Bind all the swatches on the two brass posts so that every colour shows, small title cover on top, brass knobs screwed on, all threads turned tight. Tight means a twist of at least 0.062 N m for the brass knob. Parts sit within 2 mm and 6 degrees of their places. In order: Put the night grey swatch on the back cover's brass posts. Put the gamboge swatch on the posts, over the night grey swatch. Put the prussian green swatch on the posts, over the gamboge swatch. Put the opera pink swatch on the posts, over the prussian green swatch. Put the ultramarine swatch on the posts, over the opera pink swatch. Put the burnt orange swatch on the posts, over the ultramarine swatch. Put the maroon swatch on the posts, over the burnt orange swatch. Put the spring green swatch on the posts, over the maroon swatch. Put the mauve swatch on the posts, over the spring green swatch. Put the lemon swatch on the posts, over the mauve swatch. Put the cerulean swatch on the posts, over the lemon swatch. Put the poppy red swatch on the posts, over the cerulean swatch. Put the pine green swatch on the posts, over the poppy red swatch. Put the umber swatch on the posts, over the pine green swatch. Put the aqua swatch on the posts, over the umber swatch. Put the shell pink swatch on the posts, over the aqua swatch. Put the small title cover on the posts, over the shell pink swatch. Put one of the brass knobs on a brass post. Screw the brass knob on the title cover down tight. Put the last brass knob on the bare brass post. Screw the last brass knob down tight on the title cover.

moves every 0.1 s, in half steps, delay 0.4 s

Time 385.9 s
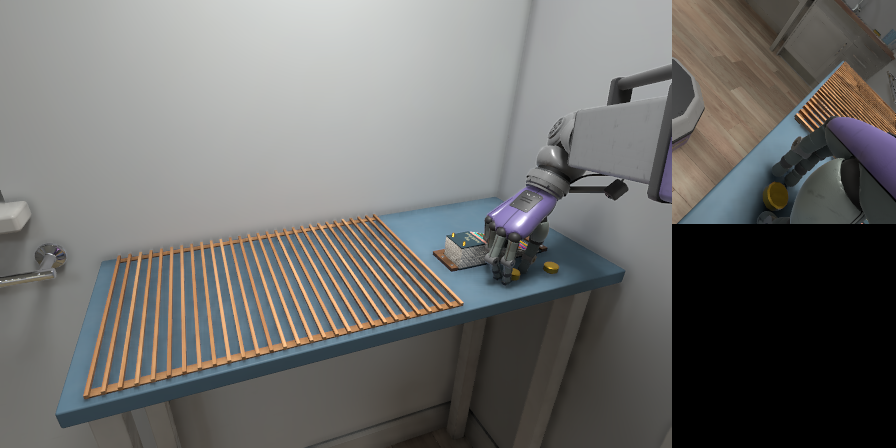C526 R570593395500600500413500451033t515523622i524572623m506572623r492531578l482532570e587537388

Rt500510500i500490500m500490500
Ri500494500m500495500
Ri500494499m500495500
Rt500503499i500498500m500498499
Rt501508497i499496499m500496498r500499496l501499498
Rt501510496m500496498l502499496
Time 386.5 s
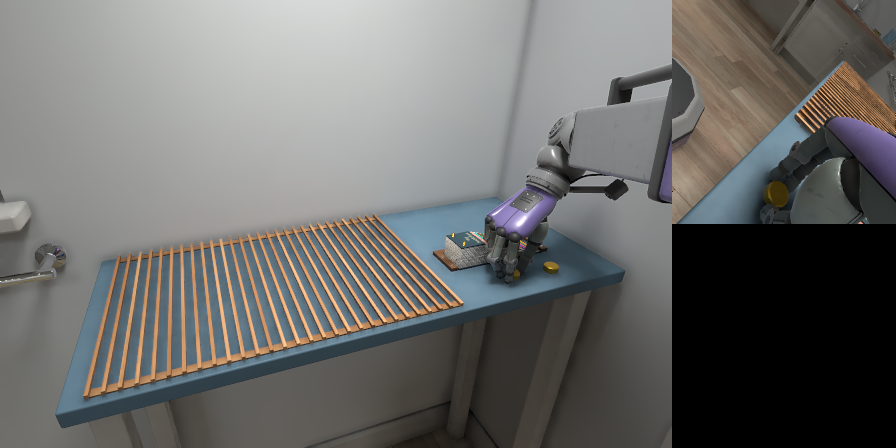C526 R570593395500600500413500451019t515530622i524564623m506564623r492531578l482532570e587537388

Rt501511496i499494499m500494498r500499496
Rr500499496l502500496
Rr500499496l501499496
Rr500499496l501499496
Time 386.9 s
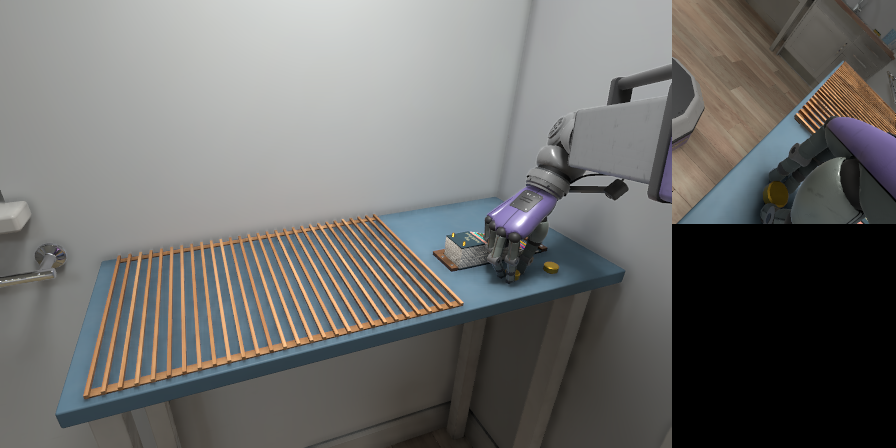C526 R570593395500600500413500451017t515531622i524564623m506563623r492531575l482532568e587537388

Rt501510497r500499496l501499496
R500496498r500499496l501500496
R500486498r500499496
R498472500r500499496
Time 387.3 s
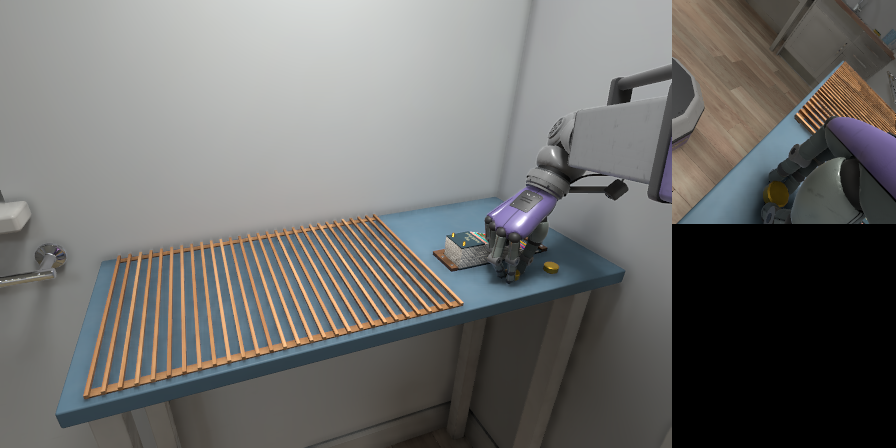C526 R570593395500600500413500451016t515531622i524563623m506562623r492530572l483531563e587537388

R489452506r500500496l500501498
R476438512
R453436525
R435444536r500501497
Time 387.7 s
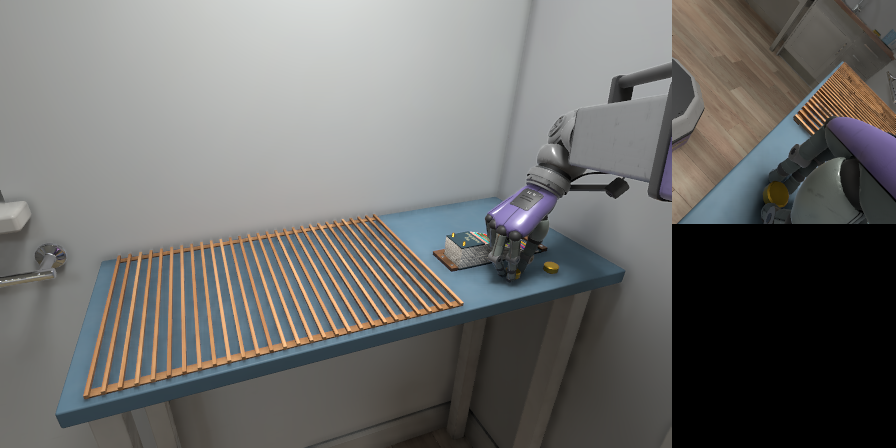C526 R570592395500600500413500451017t515531622i524563623m506562623r492528568l484530558e587536388

R428464541
R431478539
R446492529
R462496518
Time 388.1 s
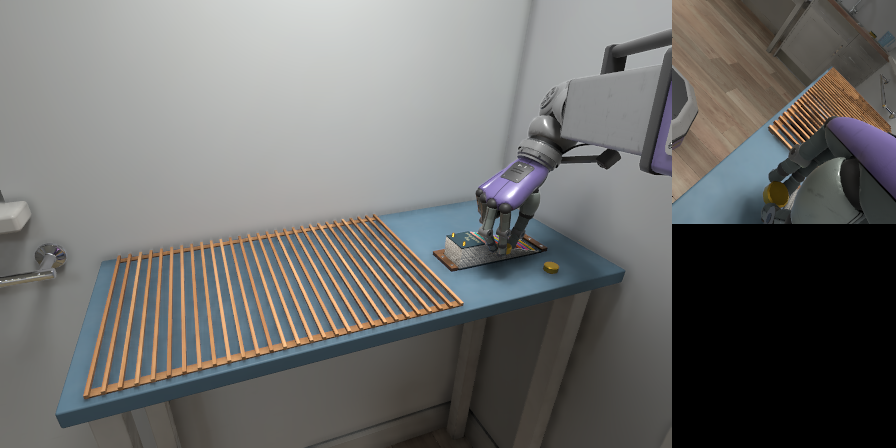C526 R562580399500600500413500451017t515531622i524563623m506562623r492529565l483531556e580525392

R480498509
hold
hold
hold
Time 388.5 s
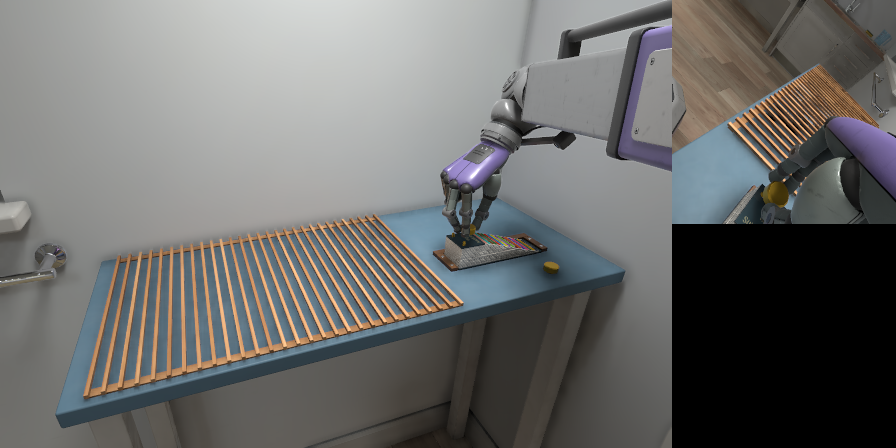C526 R551577406500600500413500451016t515531622i524563623m506562623r492529564l483531556e571523398

hold
R506504489
R510508479
R509510481
R504510490
R500508498
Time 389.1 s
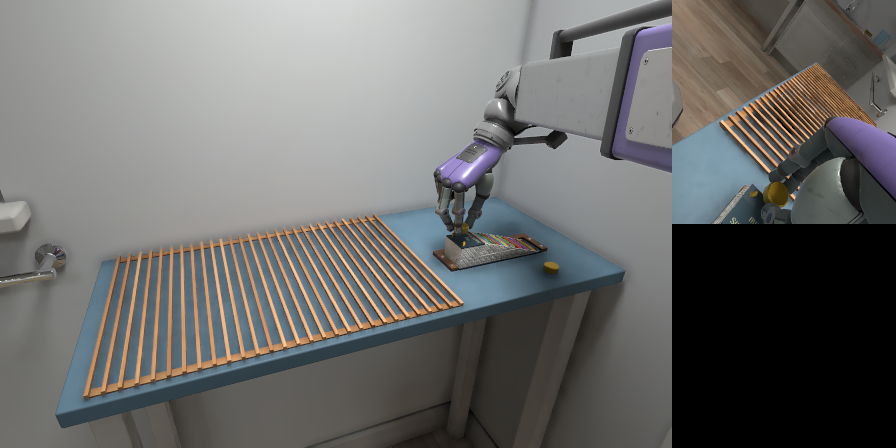C526 R550577406500600500413500451016t515531622i524563623m506562623r492529564l483531556e570523398

R500506498
R500504498
R500506498t502510497
R500506500
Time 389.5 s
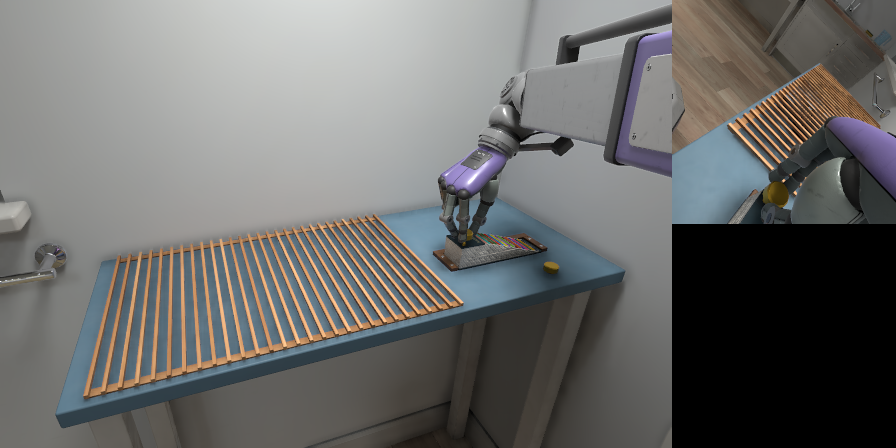C526 R551580404500600500413500451016t515531622i524563623m506562623r492529564l483531556e571525396

R500506498
hold
hold
hold
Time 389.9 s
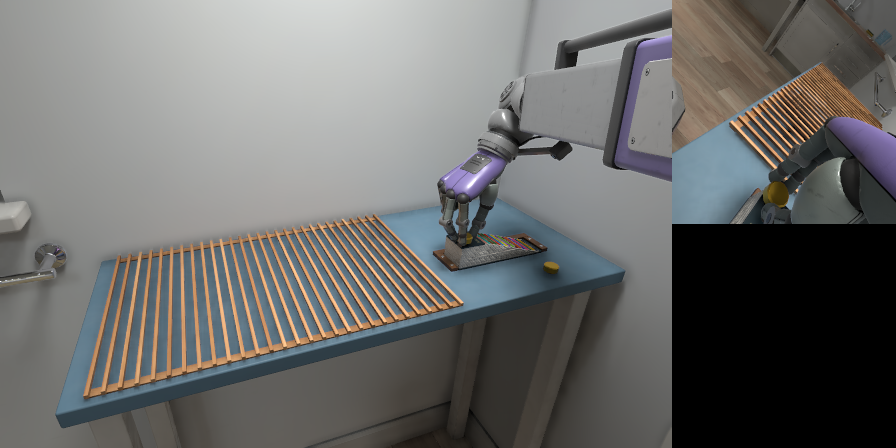C526 R551581404500600500413500451017t516531622i524563623m506562623r492529564l483531556e571527396

R502500500500514500500
R502500500500528500500
R502500498500546500500
R502500498500556500500
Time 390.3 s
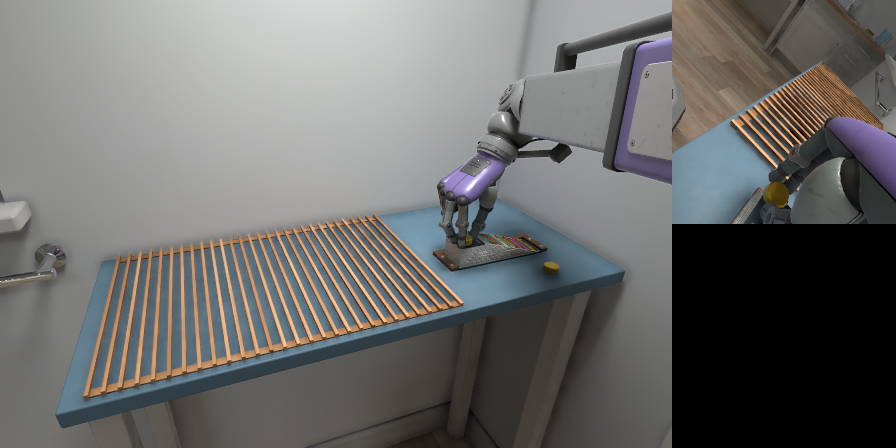C526 R551582404500600500413500451016t516530622i524563623m506562623r492529564l483531556e571527396

R502500498502560500500
R502500498502560500500
R500500498502562500500
R500500498500562500500
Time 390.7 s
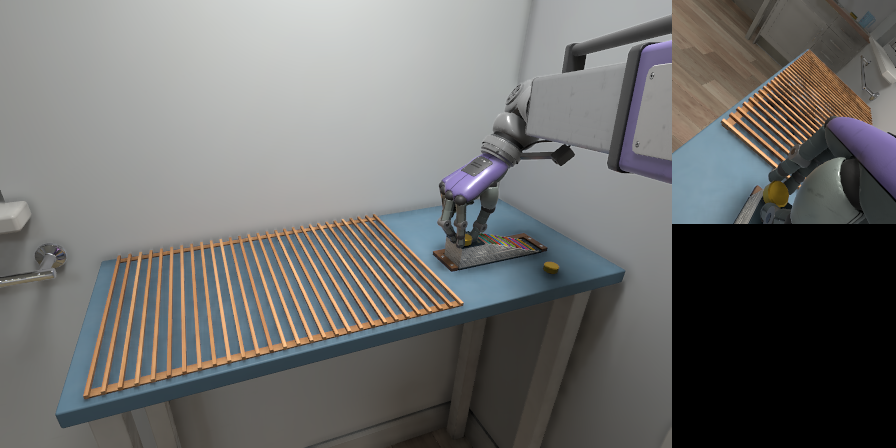C526 R551582404500600499404500471016t516531622i524563623m506562623r492529564l483531556e574527390

R502500498500562500500
R502500498502560500500
R500500498502554500500
R500500498502542500500
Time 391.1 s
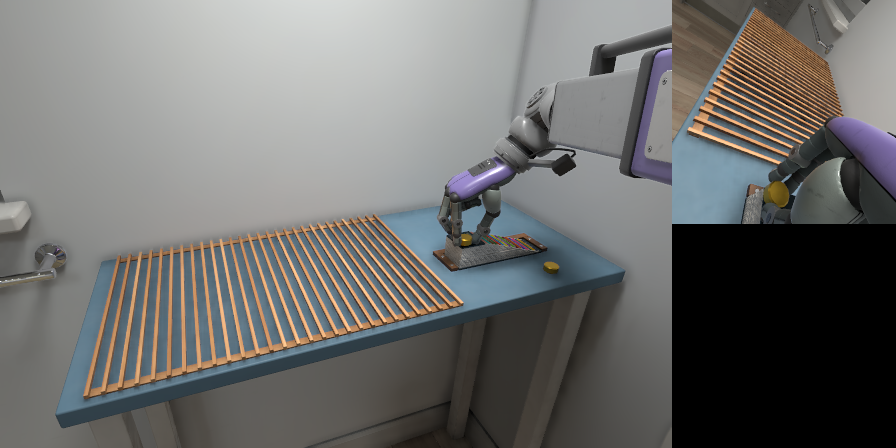C526 R551582404500600500400500506016t516531622i524563623m506562623r492529564l483531556e576527382

R500500498500524500500
hold
hold
hold
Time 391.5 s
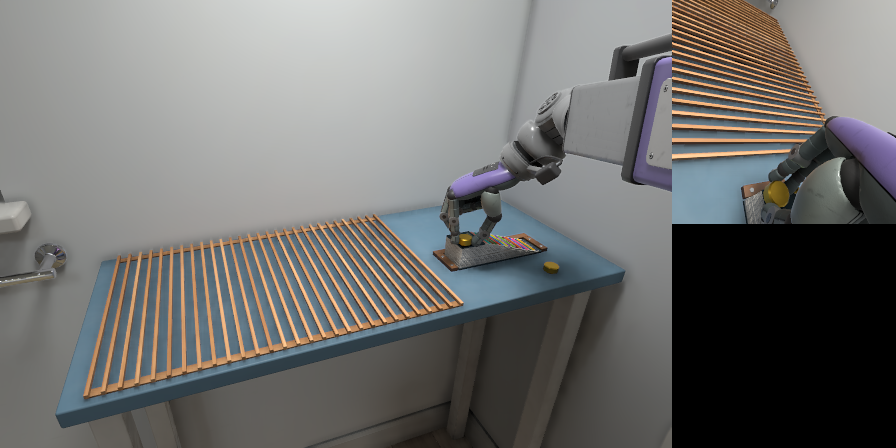C526 R552582404500600500412500548016t515531622i524563623m506562623r492529564l483531556e574527369

Rt501505498i499498499m500498499r500500499
Rt499500500i500501500m500501500r500499500
Rt500499500r499500500
Rr500500499
Rt501499500i500501500m500501500
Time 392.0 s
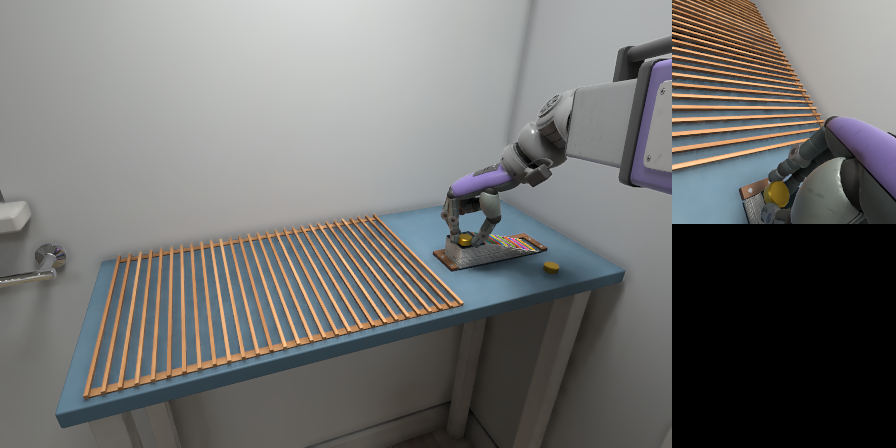C526 R552582404500600500416500554016t515531622i524563623m506562623r492529564l483531556e574526368

Rr500500499
Rt500496500i500504500m500504500
hold
Rt500498500i500503500m500503500r500500503l500500506
Rt500501500r499501509l499500505
Rl499500507
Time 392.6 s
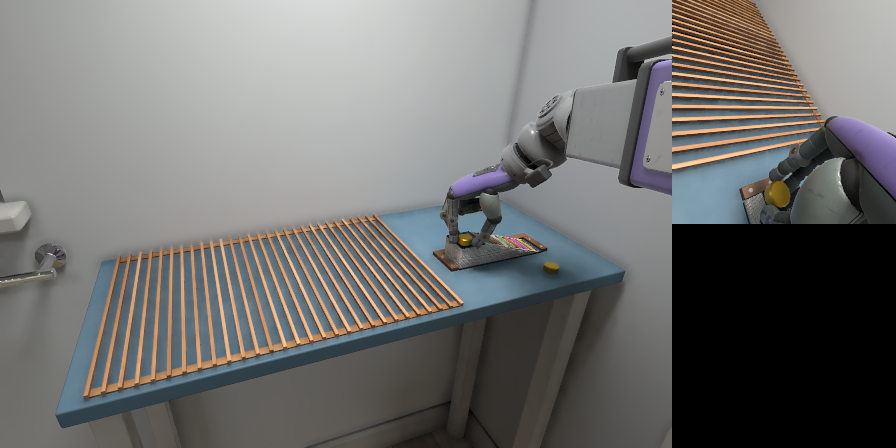C526 R552582404500600500416500554021t515528622i524565623m506564623r492529564l483531556e574527368

Rl500501508
R500494498r500502506l500501508
R500490498r500501503l500500505
R500484498r500501503l500501504
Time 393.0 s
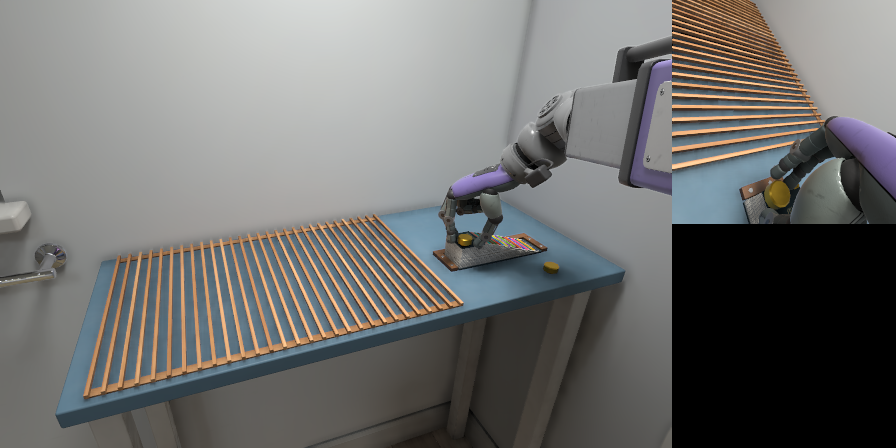C526 R552582404500600500416500554026t515527622i524568623m506568623r492529572l482531562e574527368

R500482500
R500480500
R500480500
R500486498
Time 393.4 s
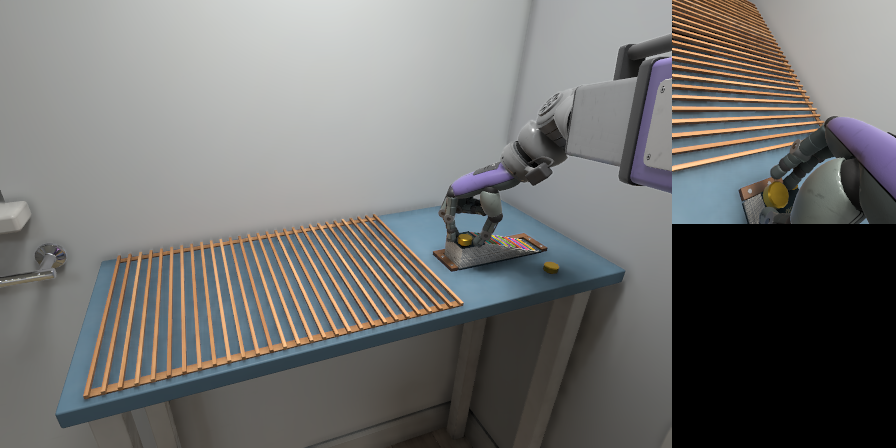C526 R552581403500600500416500554026t515527622i524568623m506568623r492531577l482532569e574525368

R500492498
hold
hold
hold
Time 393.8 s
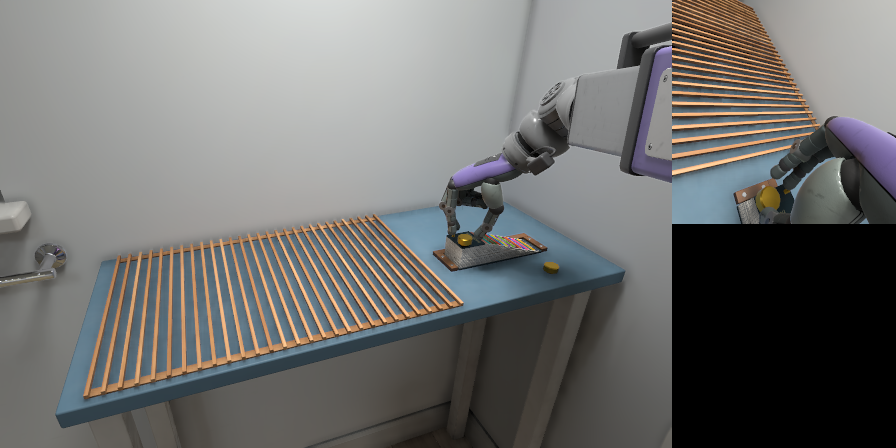C526 R551578404500600500416500554026t515527622i524568623m506568623r492531578l482532570e574523368

R502498498500476500500t500504500i500495500m500496500
R504498499500446500500t500505500i500493500m500494500
R504498501500416500500t500505500i500493499
R502498502500400500500t500505500i500494499m500494500
R502496502500390500500t500505500
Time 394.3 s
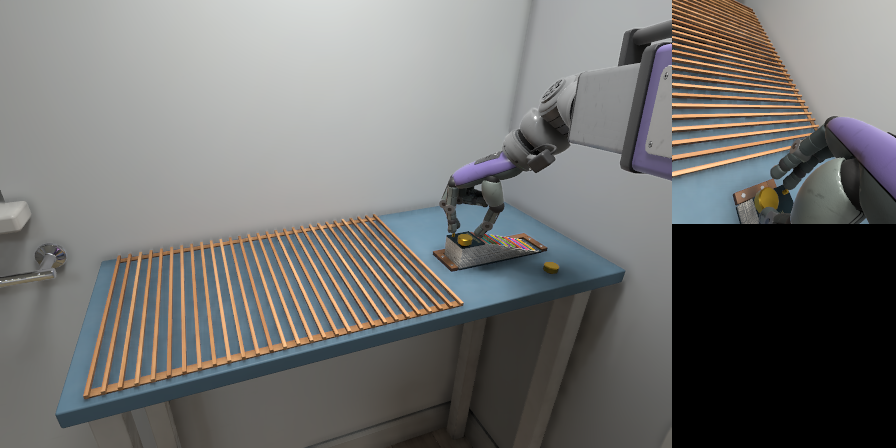C526 R551577403500600500416500554026t515527622i524568623m506568623r492531578l482532570e574522367

R500496502500386500500t500504500
R498498502498386500500t500503499i499500500m500497499r500500499
R498500500498388500500t500508497i499497499m500495498r500499496l501499498
R500500500498402500500t499501500i500499500m500499500r500500499l500500501
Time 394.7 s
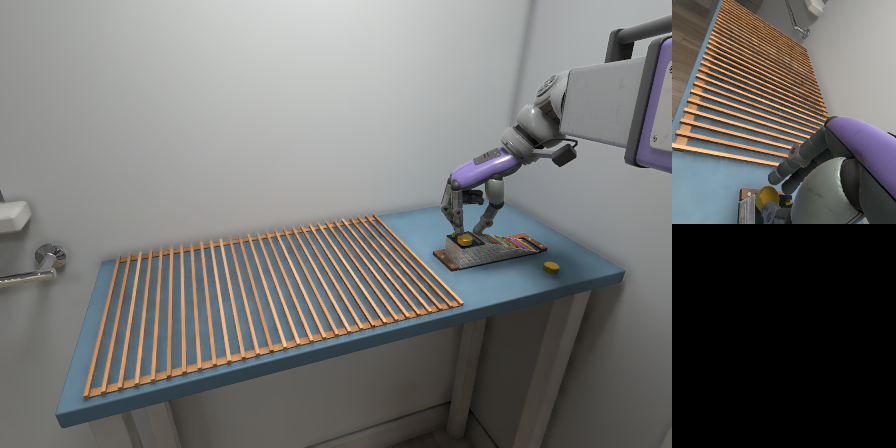C526 R552577404500600500400500499011t515533622i524560622m506560623r492531578l482532570e576523385

R500500500498422500500m500502501
R500498500498454500500r500500501
R500498498i500501500
Rt500499500
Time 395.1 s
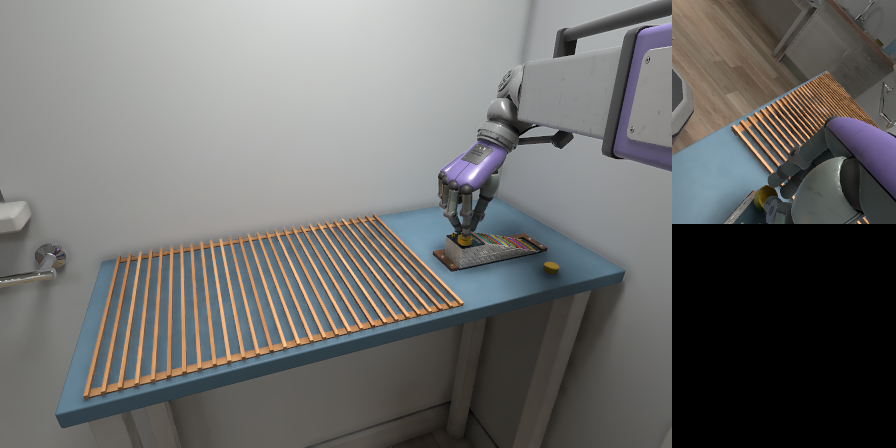C526 R552577404500600501422501438004t516538621i523558622m506557622r492531578l482532570e569523399

hold
hold
R500504498
R500508498
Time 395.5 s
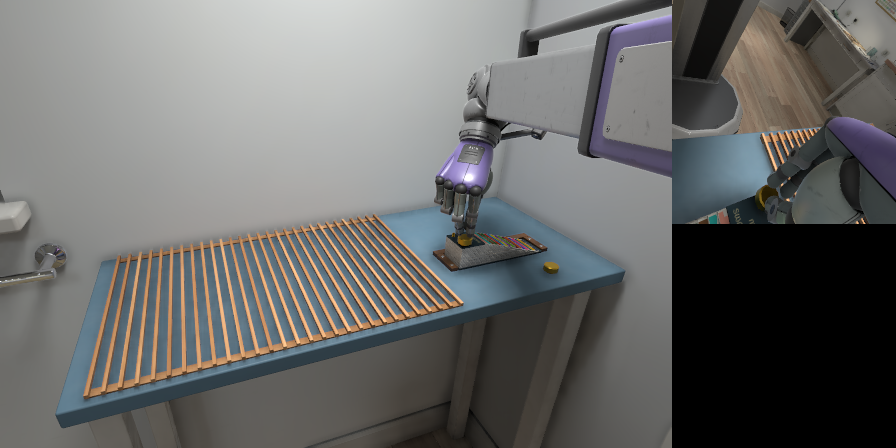C526 R552577404500600500449500414005t515538622i524558622m506558623r492531578l482532570e562523405

R500510498
R500508498
R502506498500512500500
R502506500500526500500
R502506500500542500500
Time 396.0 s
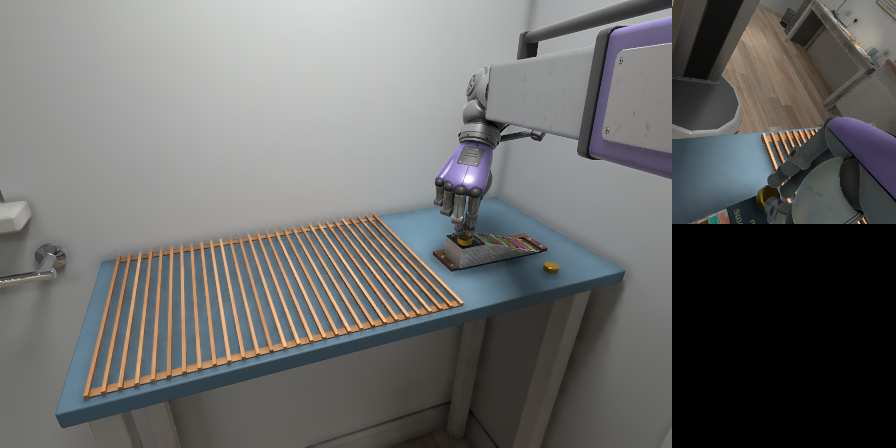C526 R552578404500600500449500414006t515537622i524558622m506558623r492531578l482532570e562524405

R502506500500548500500
R504506499500548500500
R504506499500538500500
R502506500500524498500
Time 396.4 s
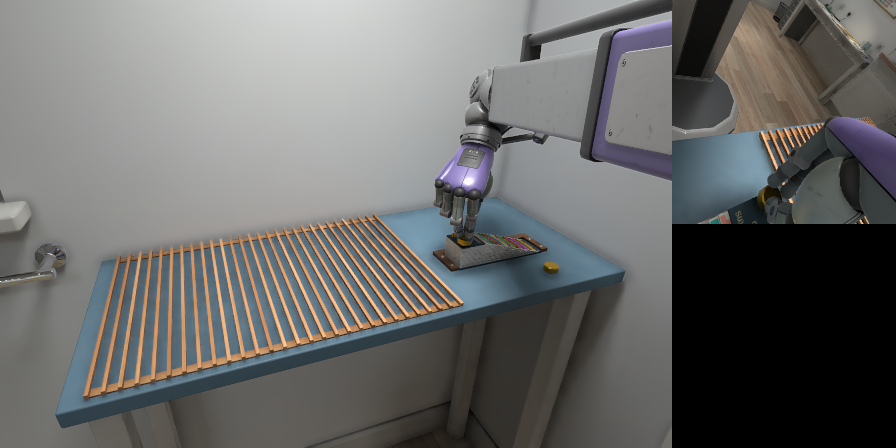C526 R552579404500600500440500420005t515537622i524558622m506557622r492531578l482532570e565525403

Rm500502501
hold
hold
R504504499502526500500m500503502
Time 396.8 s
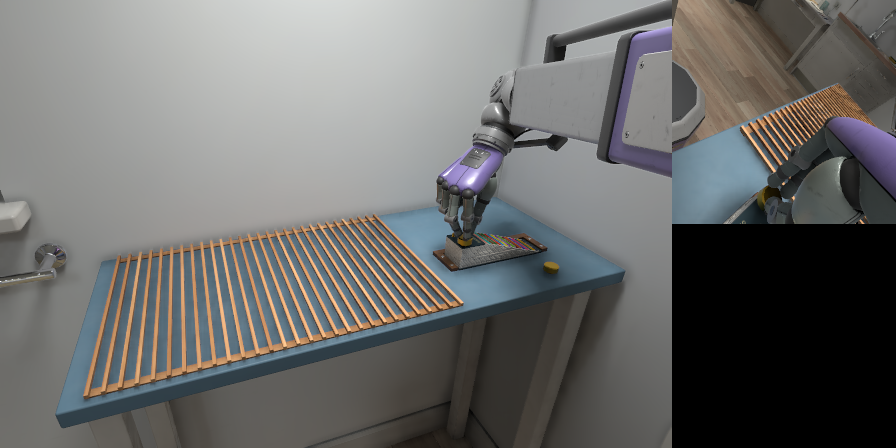C526 R552579404499600499421499438005t515537622i524558622m506557622r492531578l482532570e569525399

R504504499502554500500
R504504499500584500500
R502504498500602500500
R502504498500614498500
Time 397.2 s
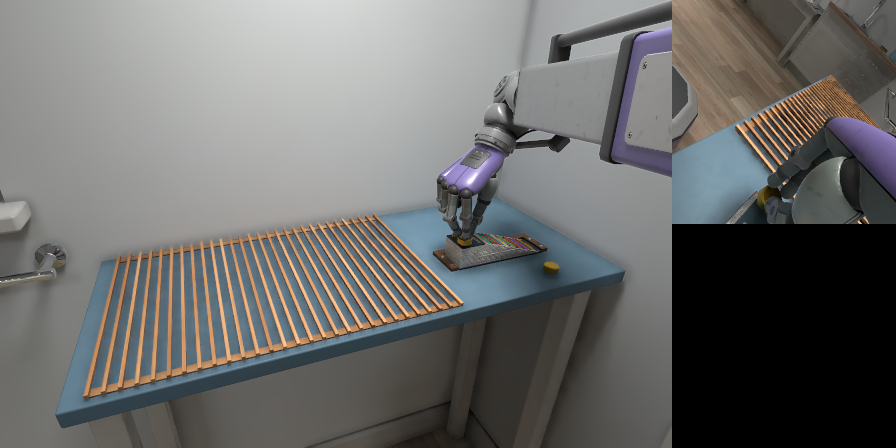C526 R552579404500600499419500442005t515537622i524558622m506557622r492531578l482532570e570525399

R503504496500616498500
R503502496500616500500
R500502498500616500500m501503502
R500504498500614500500
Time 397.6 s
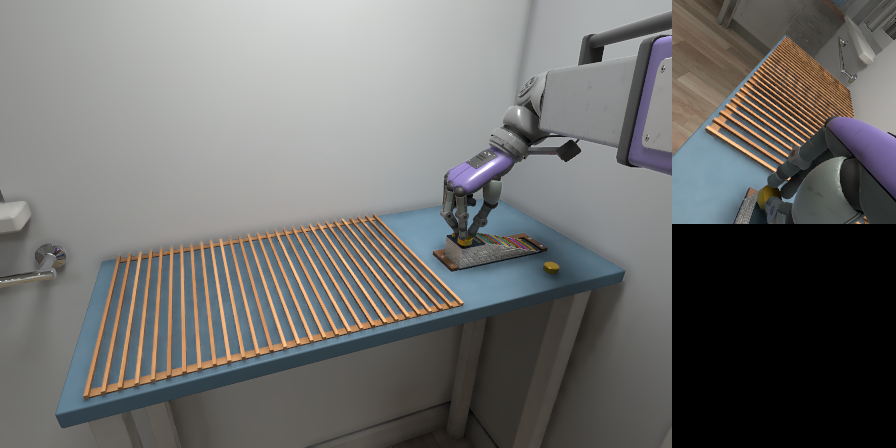C526 R552579404500600500400500496006t515537622i524558622m506558623r492531578l482532570e576524381

R498504498502610498500
R498504498502602498500
R498504500502590500500m500503502
R500504500502582500500
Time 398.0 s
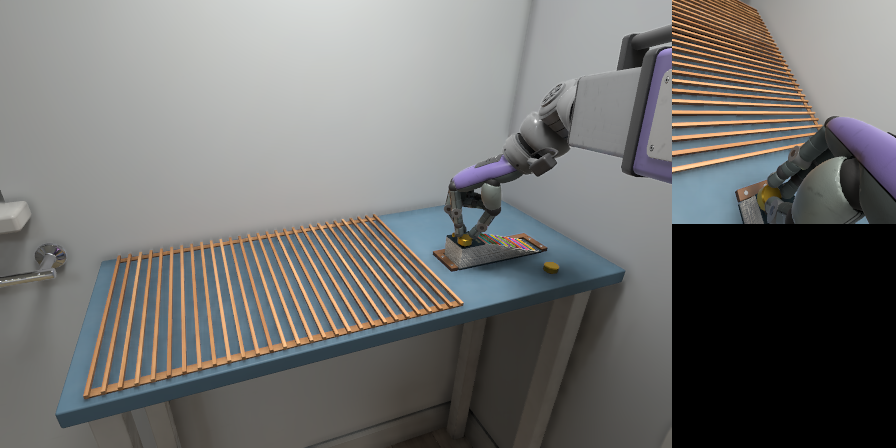C526 R552579403500600499426501567006t515537622i524558622m507558623r492531578l482532570e570523362

R500504498500578500500
R500504498500578500500
R500504500500582500500m500504501
R500504500500588500500
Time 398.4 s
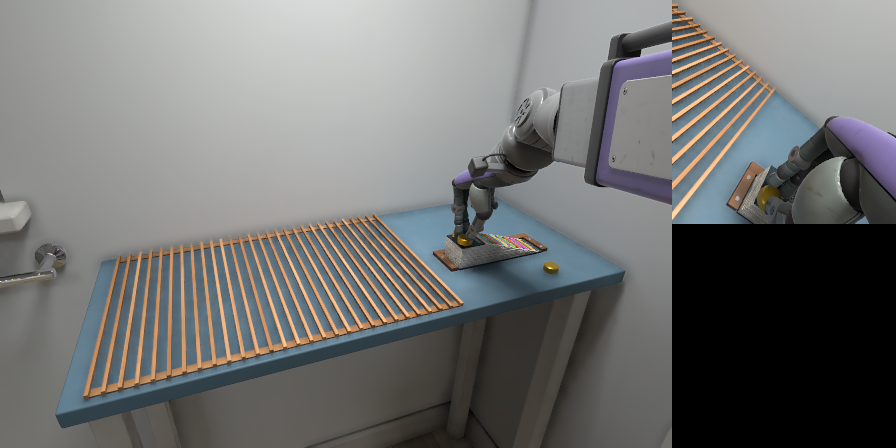C526 R552579403500600500482500598005t515537622i524558622m507557623r492531578l482532570e558523352

R498504500498598500500
R498504500498606498500m499504501
R498504500498612498500
R498504500500616498500
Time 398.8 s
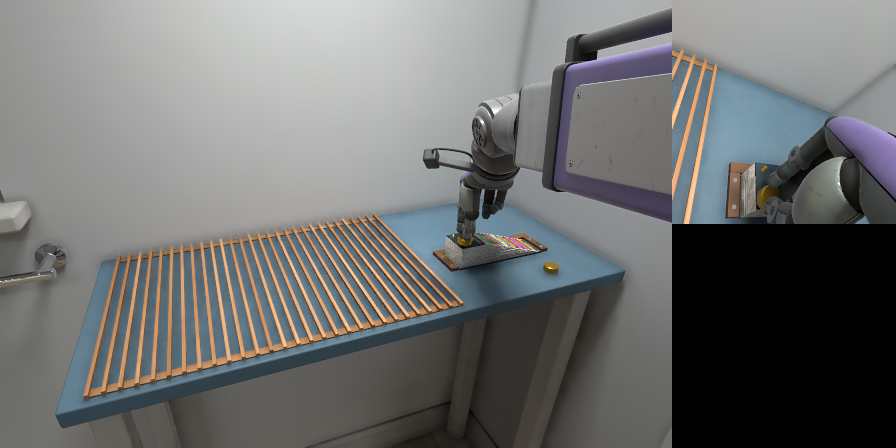C526 R551579403499600500534500594006t515537622i524558622m507558623r492531578l482532570e546523352

R500504500500618500500m500503502
R500504502500616500500
R500506502498612500500
R500506502498600500500
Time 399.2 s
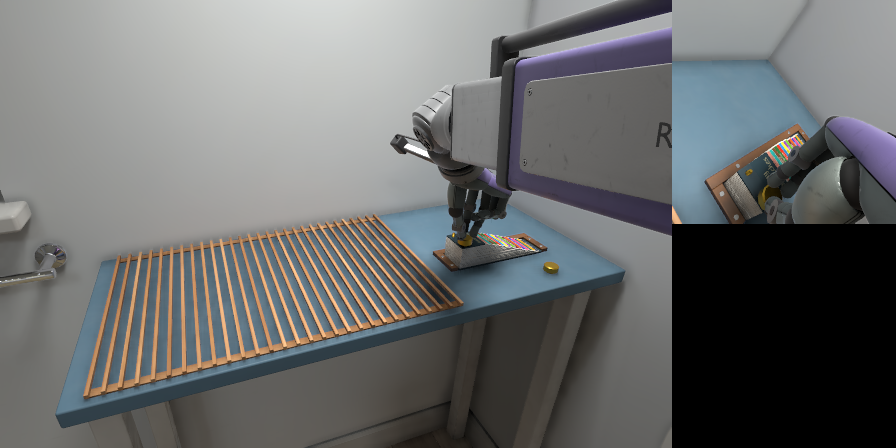C526 R551579403500600500582500557006t515537622i524558622m506558623r492531578l482532570e535523360

R502506502498580502500m501503501
R502506500498546502500
R502502500498520502500m501502501
R500496500
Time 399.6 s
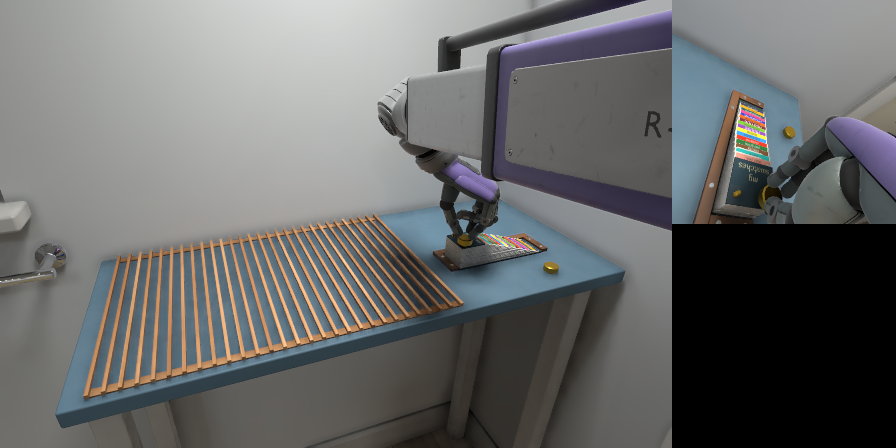C526 R551579404501600501597500475006t515537622i524558622m506558623r492531578l482532571e528524384

R500488500m500502502
R500488498
Rm500499499
Rm500498499
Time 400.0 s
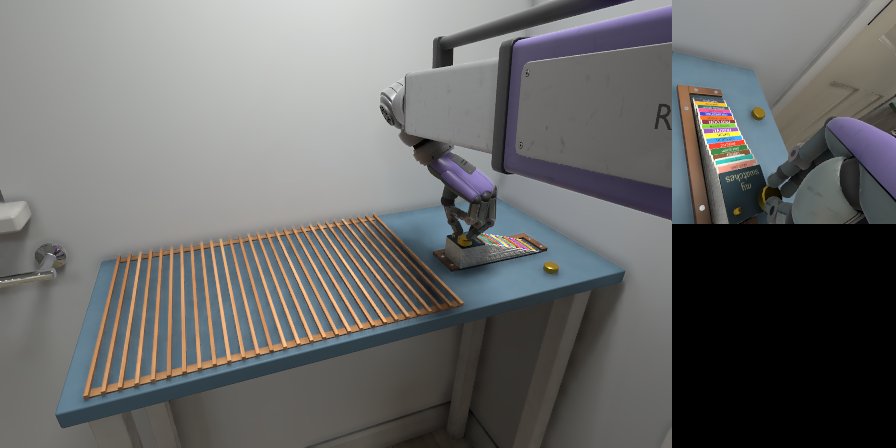C526 R551579404500600500586500450006t515537622i524558622m507559623r492531578l482532571e530524391

hold
hold
R502498498502472500500
R500496498502442500500
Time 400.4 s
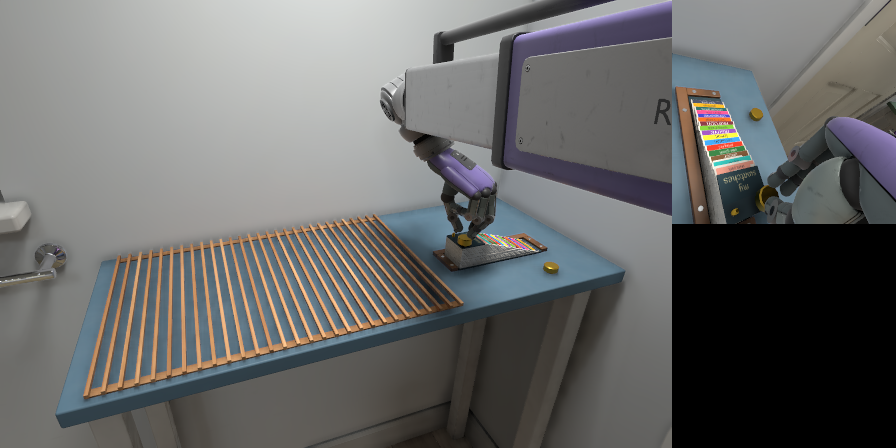C526 R551577404500600500586500449007t515537622i524558622m507560624r492531578l482532571e530523390

R501496494500408500500
R501496496500388500500
R503496496500378500500
R503496496502374500500
R505496497502374500500
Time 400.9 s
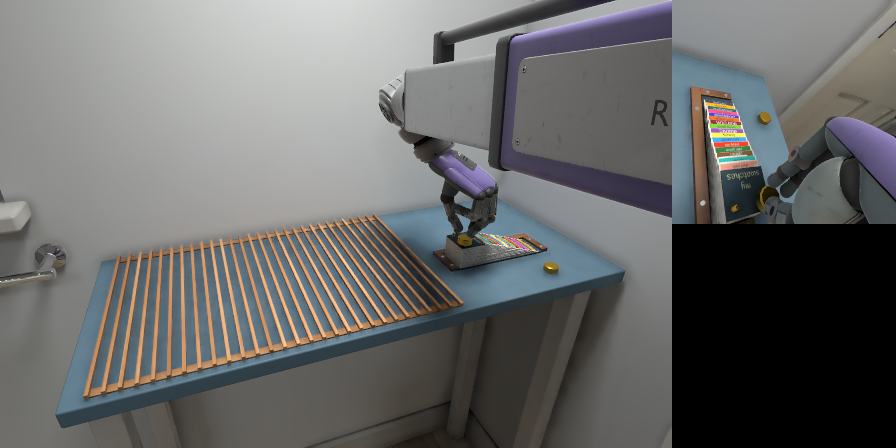C526 R551577404500600500596500472006t515537622i524558622m507559623r492531578l482532571e528523381

R504496499504376501500
R504498499504384501500
R504498499504394501500
R504498499502404500500
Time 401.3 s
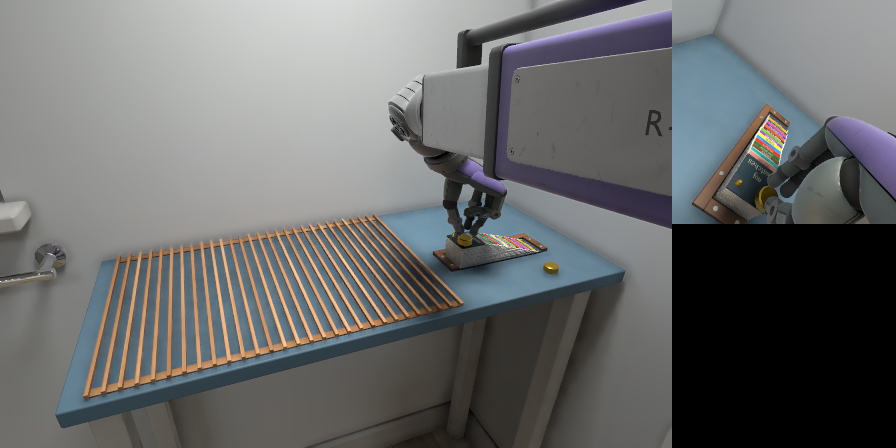C526 R551577403500600499587501550006t515537622i524558622m507559623r492531578l482532571e536522360

R502496500502410500500
R502496500502414502500
R502496500502414502500
R504496501502406502500
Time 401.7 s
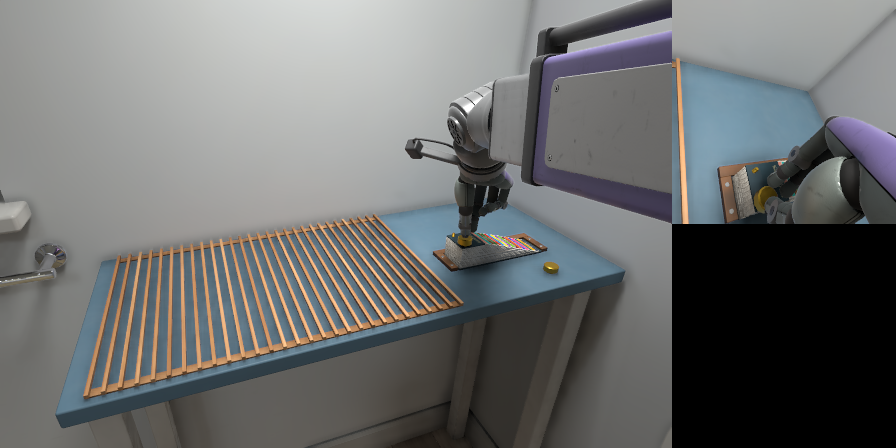C526 R551577403500600499529501596006t515537622i524558622m507559623r492531578l482532571e550521351

R504498501502396502500
R504498501500384502500
R504498501500378502500
R504498503500374502500
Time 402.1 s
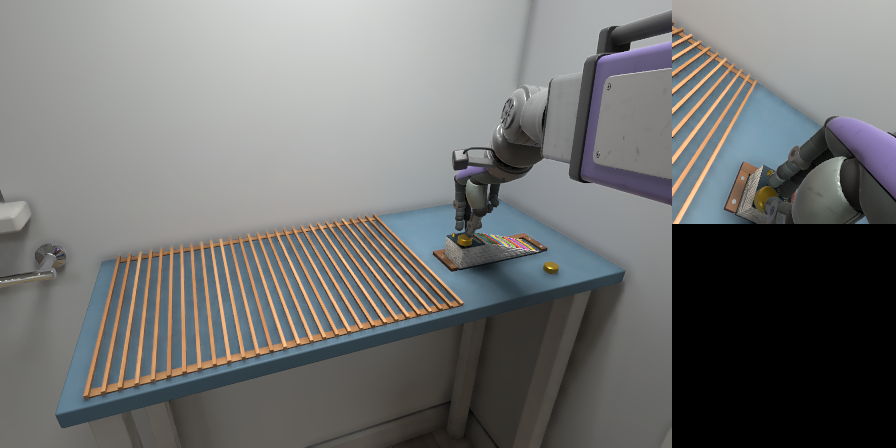C526 R552577403501600499472501596006t515537622i524558622m507559623r492531578l482532571e563521354

R502498502500374502500
R502498502498374502500
R502498502498374502500
R500498502498374502500
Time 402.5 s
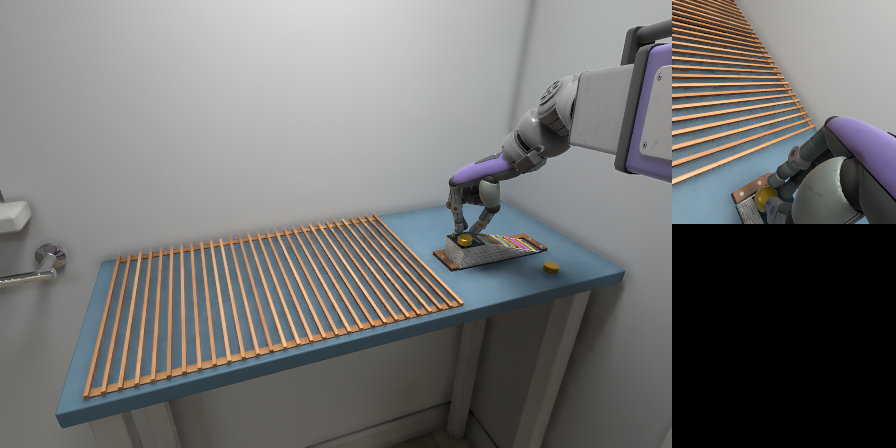C526 R552577403501600500413501549006t515537622i524558622m507559623r492531578l482532571e575522371

R498498502498378502500
R498500500496392499500
R500500500496414499500
R500498500498450500500
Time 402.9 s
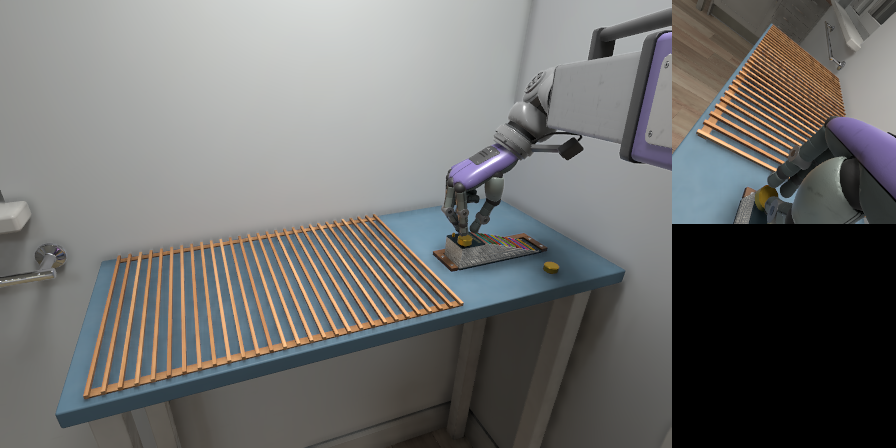C526 R552577404500600501405501468006t515537622i524558622m507559623r492531578l482532571e573523393

R500498500500478500500
R500498498
hold
hold
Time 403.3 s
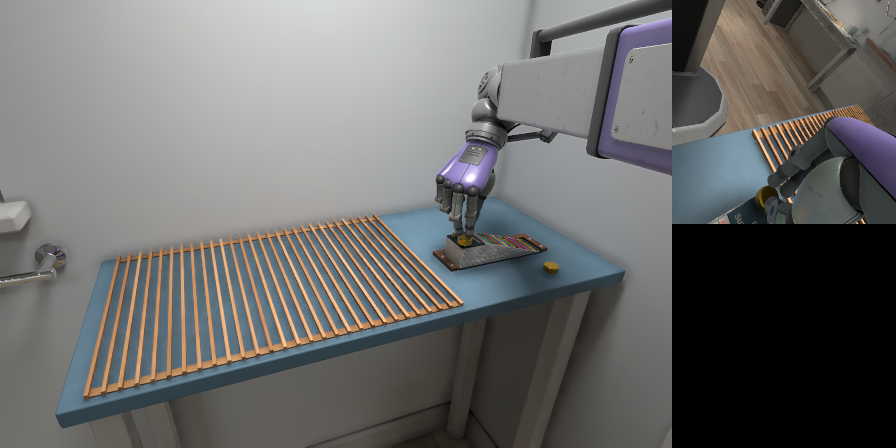C526 R552577404500600500445500416006t515537622i524558622m507559623r492531578l482532571e563523405

hold
R500504498
R500508498
R500510498
R500508498500504500500
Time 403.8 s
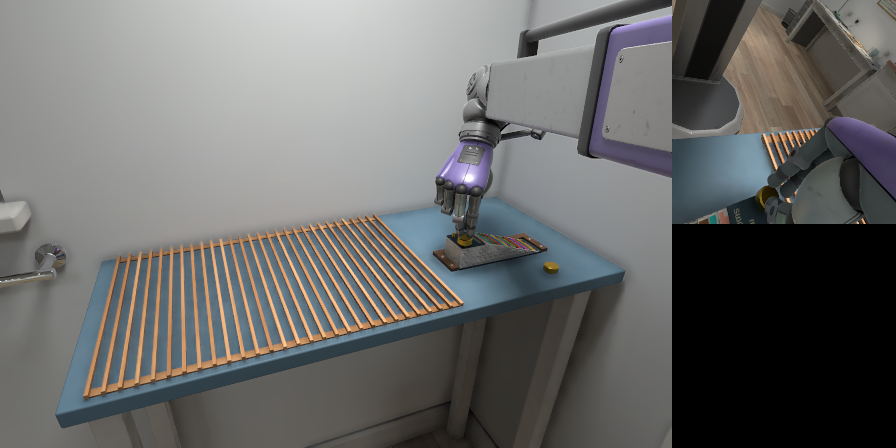C526 R552577404500600500449500414006t515537622i524558622m507559623r492531578l482532571e562523405

R500506500500524500500
R502506500500550500500
R502504500500578500500
R504504499500596500500m499501500
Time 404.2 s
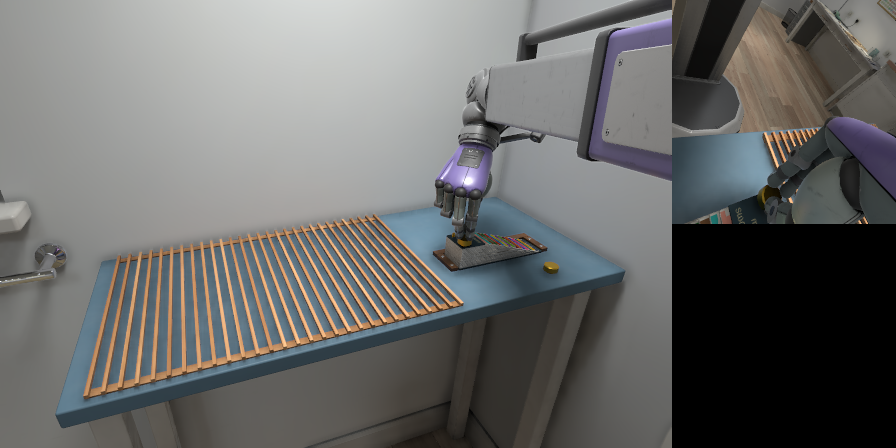C526 R552579404500600500449500414006t515537622i524558622m507558623r492531578l482532571e562525405

R504504499500606500500
R505504497500608500500
R503504496500610500500m500501501
R503502496502610500500
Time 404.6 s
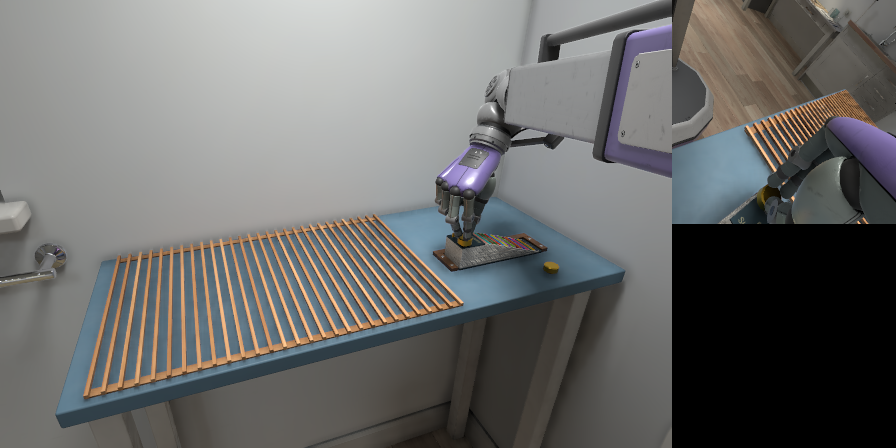C526 R552579404500600500422500438005t515537622i524558622m507557623r492531578l482532571e568525401

R502502498502610500500
R502502498500610500500m501502502
R500502498500608500500
R498502498500608498500
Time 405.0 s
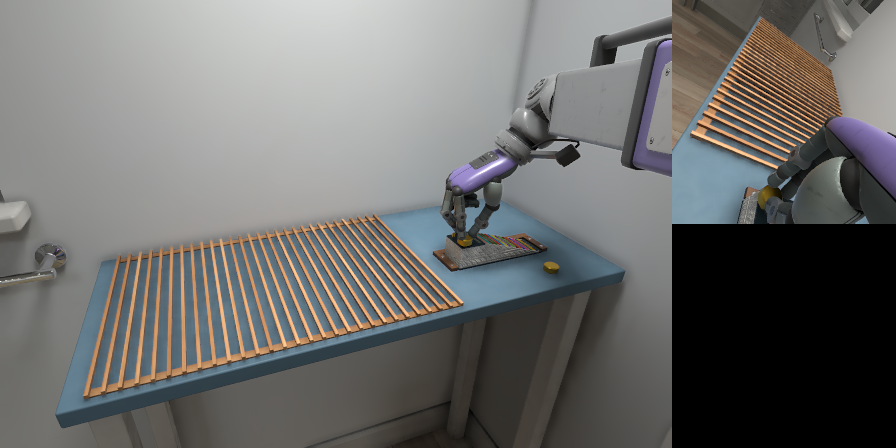C526 R552579404500600499400500505005t515537622i524558622m506557622r492531578l482532571e576524384

R498502498502602498500m500503502
R498502498502592500500
R500504498502584500500
R500504500500578500500
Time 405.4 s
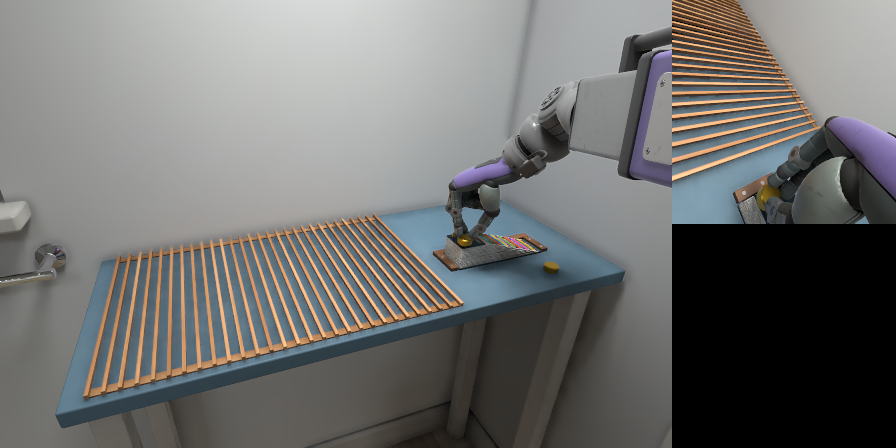C526 R552579404500600499435501576005t515537622i524558622m507557622r492531578l482532571e570523361

R500504500500574498500
R500504500500572500500m500504501
R500504498500574500500
R500502498500578500500m500505502
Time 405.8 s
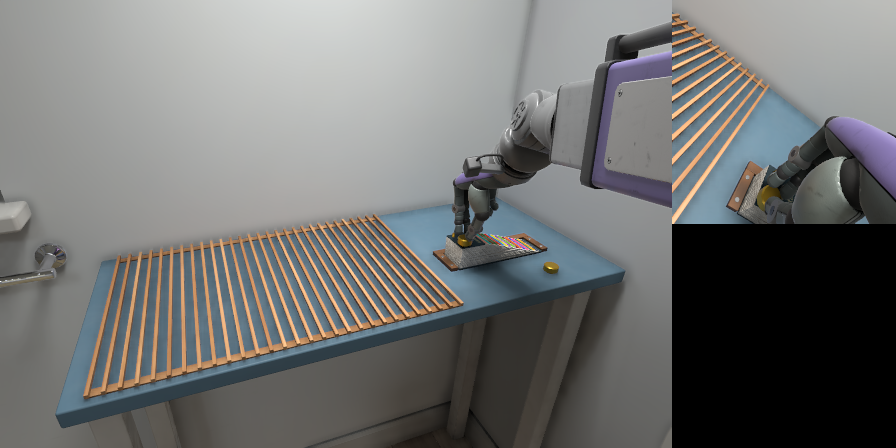C526 R552579403500600500488500599005t515537622i524558622m506557623r492531578l482532571e559523352

R500502500500588498500
R500504500500596500500
R500504500500604500500
R498504500498606500500
